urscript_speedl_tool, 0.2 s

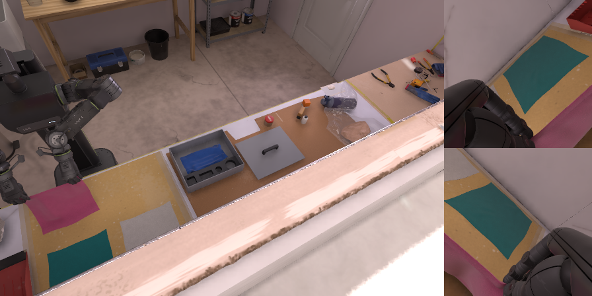R -721 1054 432, 3 100 1, 50 0 -86, 0, tips 13 35 105, 18 42 106, 2 39 106, -11 38 102, -24 40 92. L -564 1053 513, -3 100 -1, -41 0 91, 0, tips 13 -30 106, 18 -41 105, 4 -39 106, -11 -38 102, -24 -40 92. Base. Camera 1248, 6 83 56, 100 -7 0

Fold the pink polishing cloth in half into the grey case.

speedl(in_tool([-0.007, 0.029, -0.116, 0.00, 0.00, 0.00]), a=5) # right
rq_move(255) # right
set_thumb([0.000, 0.000, 0.000]) # right
set_index([0.000, 0.000, 0.000]) # right
set_middle([0.000, 0.000, 0.000]) # right
set_ring([0.000, 0.000, 0.000]) # right
set_little([0.000, 0.000, 0.000]) # right
speedl(in_tool([0.005, -0.033, -0.115, 0.00, 0.00, 0.00]), a=5) # left
rq_move(253) # left
set_thumb([0.000, 0.000, 0.000]) # left
set_index([0.000, 0.000, 0.000]) # left
set_middle([0.000, 0.000, 0.000]) # left
set_ring([0.000, 0.000, 0.000]) # left
set_little([0.000, 0.000, 0.000]) # left
set_base([0.000, 0.000, 0.00])
